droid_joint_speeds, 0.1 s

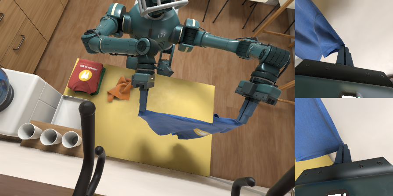R joints 117 3 -70 70 -125 86 -19, 582 54 1232, 87 13 -47, 49 -21 85, 2. L joints 138 55 -92 70 97 -71 -57, 568 376 1297, 88 -17 -45, 48 34 81, 2. Torso joints 260. Base. Camera 741 70 1796, -33 -1 -94, -21 98 6

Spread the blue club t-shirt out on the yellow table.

[-0.04, -0.07, -0.08, -0.23, -0.13, -0.19, -0.05, 0.97, -0.14, -0.21, -0.03, -0.24, -0.19, 0.19, -0.19, 0.98, 0.000, 0.000, 0.000, 0.00]
